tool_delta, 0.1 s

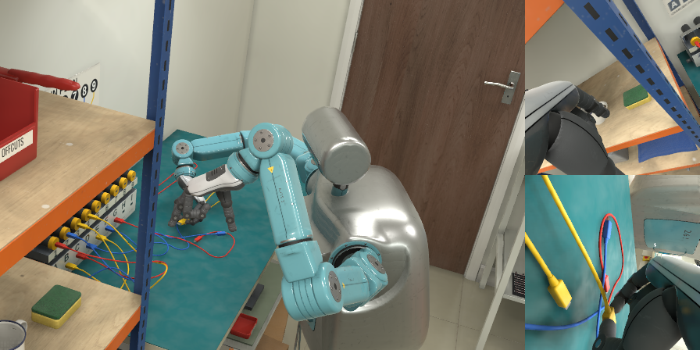R -81 1125 1808, -34 73 -59, 87 0 -50, 4, tips 18 33 106, 18 60 108, 6 45 62. L -14 727 1175, 0 100 0, 100 0 9, 72, tips 15 12 123, 16 -105 124, 6 -44 74. Base. Camera 1938, 7 46 89, 99 -14 0

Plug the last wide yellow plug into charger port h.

R484488496509500510496t500509495i502490494m500500500 L500500500500500500501t500500500i500500500m500500500 B500500500
